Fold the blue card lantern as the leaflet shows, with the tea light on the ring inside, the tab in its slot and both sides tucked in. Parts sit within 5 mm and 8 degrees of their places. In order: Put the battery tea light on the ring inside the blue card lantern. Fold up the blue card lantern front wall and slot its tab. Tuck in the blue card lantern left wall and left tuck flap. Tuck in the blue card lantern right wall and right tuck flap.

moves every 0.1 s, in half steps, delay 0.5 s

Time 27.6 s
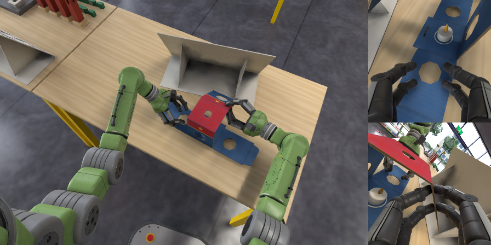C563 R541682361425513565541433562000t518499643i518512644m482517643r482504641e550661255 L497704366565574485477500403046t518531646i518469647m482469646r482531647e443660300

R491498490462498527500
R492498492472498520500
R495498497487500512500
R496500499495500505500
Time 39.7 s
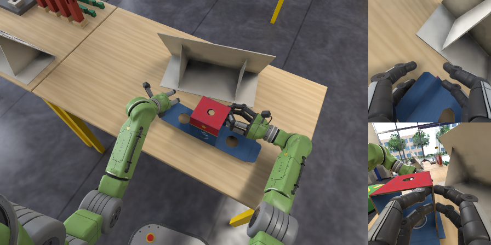C563 R540683355416506554554513583000t518499643i518512644m482516643r482503642e553656258 L484701382528572564588454514046t518531646i518469647m482467647r482531646e442671270

L511508478515556546500r500499500
L513504478513548540500
L516500477513538532500m500503499r500499501
L521498478507524519500m500504499
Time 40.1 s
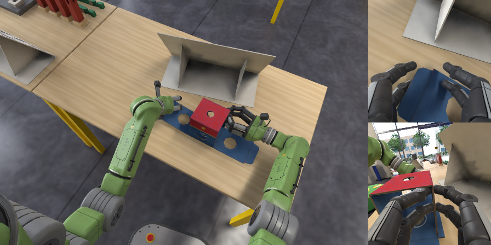C563 R540686355416506554554513583000t518499643i518512644m482516643r482502642e554657259 L487703380526575561597480483046t518531646i518469647m482468647r482532646e443670272

L522498481502508506500
L522498488496494495500r500504501
L521500492495488489500m500507499
L513500494495490491500
